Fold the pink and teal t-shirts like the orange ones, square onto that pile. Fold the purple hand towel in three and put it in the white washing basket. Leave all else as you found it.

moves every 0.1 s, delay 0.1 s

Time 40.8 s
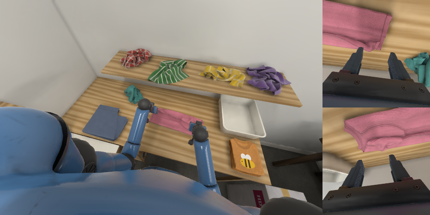C555 R560676335521577560406499534060e554653223 L483679366514590540406499535060e453652270

hold
hold
R501503507497494497500 L503502504499506502500
R501507513494487495497 L505505507499513505497
R501509515493485495500 L505506508499515506500
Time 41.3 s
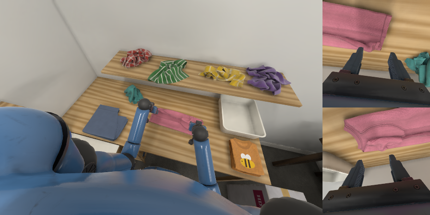C555 R560677338520578559404503528060e554653227 L484679368515591539409497541060e454652273

R501508515492485495500 L505506508499515506500
R501508514492485495500 L505506507499515505500
R501508513493485495497 L505506507499515505500
R501507512493485495500 L504506506499514506497
R501507512493485495500 L504505506500514506495
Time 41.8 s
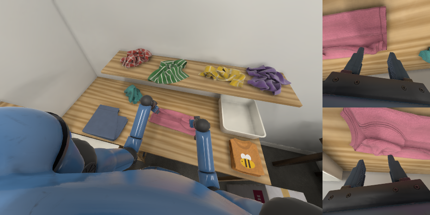C555 R561682345511585552401514498054e554653239 L487683371515593532425489565054e456650279

R501507512493485495500 L504506507500515506500
R501507512493485495497 L504506507499515506500
R501507511492486495500 L504506506499515505500
R501507511492486495500 L504506506499515505497
R501507510493485495500 L503506506499515506500
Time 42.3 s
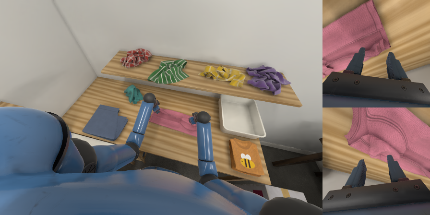C555 R561686352506591542408521467051e554651251 L489687375513595527448483584049e458648285

R501507510493485496497 L503506506499515506500
R502507509493485496500 L503506506500514506500
R502506509493485495500 L503506506500514506497
R502506509492485495500 L503506506499515506500
R501506508493485495496 L502506506499515505500
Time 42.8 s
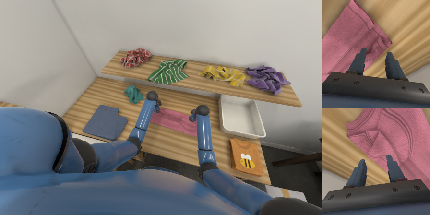C555 R562690357504595530424522439048e555647263 L491690378509597523476480595046e461646291

R501507507493485495500 L502506506499514505500
R501507507493485495500 L501506506499514506500
R502505508493486497500 L502506506497515505500
R502505508493487499500 L502506506495515504497
R502506507493488500500 L501506507494515503500
